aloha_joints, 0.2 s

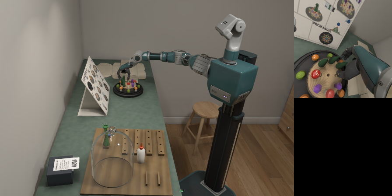R joints 116 121 -114 67 74 -46 6, 181 -813 96, 0 -3 -100, 58 -82 2, 48, tips 15 15 124, 24 78 125, 7 78 126, -10 40 66, -21 39 60. Torso joints 706. Base. Camera 1236 729 965, -57 -67 -49, -78 62 6
[2.027, 2.109, -1.983, 1.166, 1.284, -0.799, 0.105, 0.50, 0.015, 0.015, 0.124, 0.024, 0.078, 0.125, 0.007, 0.078, 0.126, -0.010, 0.040, 0.066, -0.021, 0.039, 0.060, 0.706, 0.000, 0.000, 0.000]

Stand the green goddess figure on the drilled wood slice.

[1.985, 2.123, -1.870, 1.277, 1.219, -0.901, 0.185, 0.50, 0.015, 0.015, 0.124, 0.024, 0.078, 0.125, 0.007, 0.079, 0.126, -0.010, 0.040, 0.066, -0.021, 0.039, 0.060, 0.706, 0.000, 0.000, 0.000]
